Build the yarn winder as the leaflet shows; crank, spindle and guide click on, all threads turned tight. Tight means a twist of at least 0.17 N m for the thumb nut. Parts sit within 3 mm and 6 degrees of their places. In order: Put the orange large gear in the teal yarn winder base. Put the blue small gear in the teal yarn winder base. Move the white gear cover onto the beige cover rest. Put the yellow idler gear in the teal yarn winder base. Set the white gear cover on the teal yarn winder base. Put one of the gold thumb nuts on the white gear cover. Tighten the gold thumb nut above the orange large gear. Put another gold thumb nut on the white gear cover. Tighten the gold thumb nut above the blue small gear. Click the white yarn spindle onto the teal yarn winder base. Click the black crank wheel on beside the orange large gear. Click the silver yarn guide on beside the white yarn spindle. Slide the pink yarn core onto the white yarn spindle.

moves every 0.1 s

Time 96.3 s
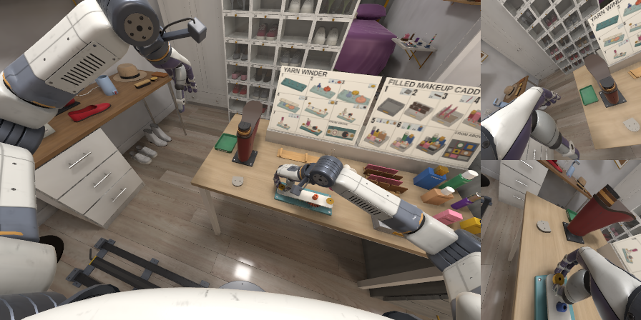C548 R540641339500600500446500584016t513531624i524561625m506562625r490543556l478542551e616600266 L459557362500600500493500400096t515512623i521394624m504394625r487393622l472396602e389545306

R501501501500560499500
R500501501500561499500
R500501500500557499500
R500501500500546499500
R500501500500531499500t501510498i499496499m500494498
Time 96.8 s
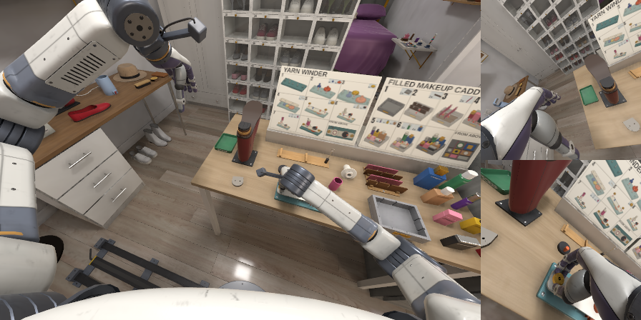C548 R540641339499600500536500593016t514531624i524561625m506562625r490543556l478542551e597616269 L459557362500600500493500400096t515512623i521394624m504394625r487393622l472396602e389545306

R500502500500515499500t500501500i500499500m500499500
Rt500498500i500502500m500502500
R501503500t501497500i500504500m500504500
Rt501495500i500506500m500506500r500499502l500499501
R500501500i499506500m500505500r500498504l500498504
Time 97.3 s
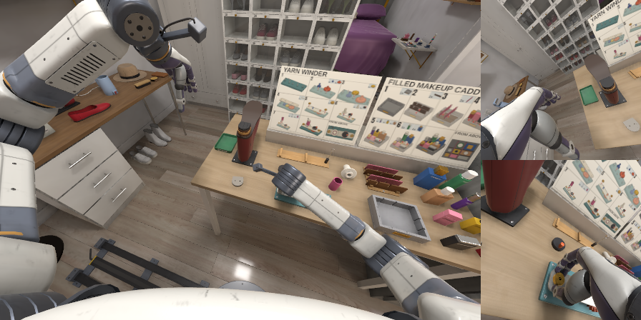C548 R540642339500600500548500588025t515526624i524566625m506566625r490543556l478542551e593618270 L459557362500600500493500400096t515512623i521394624m504394625r487393622l472396602e389545306

Rr500499503l501497504
Ri500501500r500499506l501499505
hold
R501500501m501500500r500500503l500500503
R502499503r500500502
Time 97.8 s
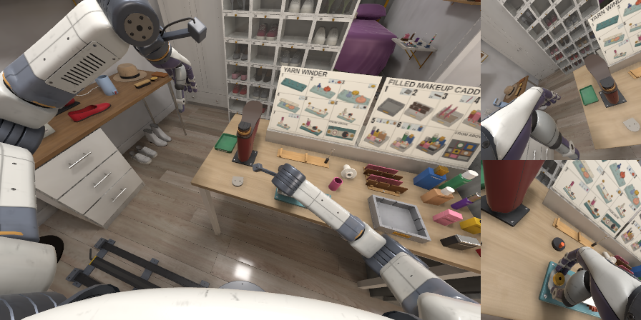C548 R540641339500600500548500588030t515524624i524569625m506569625r490541563l479540557e593618270 L459557362500600500493500400096t515512623i521394624m504394625r487393622l472396602e389545306

R501499508500501500500t500501500r500500502l500500502
R496499513e495496511
R495500518
R501500521
R510500519t502507499r500499501
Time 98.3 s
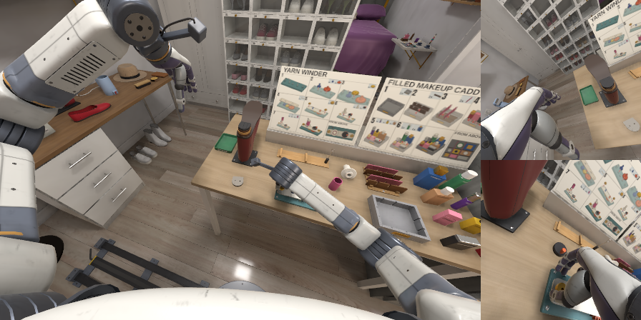C548 R540641345500600500549500587036t515518625i524569625m507569625r490541565l478539559e591617274 L459557362500600500493500400096t515512623i521394624m504394625r487393622l472396602e389545306

R519500512t501508499
R522501501t498508499
R519501490t495506499
R511501482t493501499
R500501478t494497500
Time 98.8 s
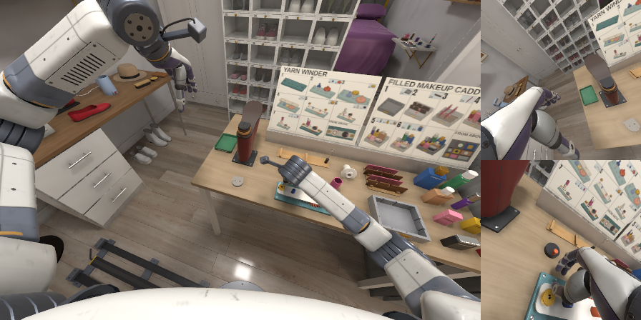C548 R547641345500600500549500587022t517532623i524569625m507569625r490540566l478540559e596616271 L459557362500600500493500400096t515512623i521394624m504394625r487393622l472396602e389545306

R490502481t496494501
R482501488t498491502
R480500499t501493501
R482500510t504493501
R489500517t506497501
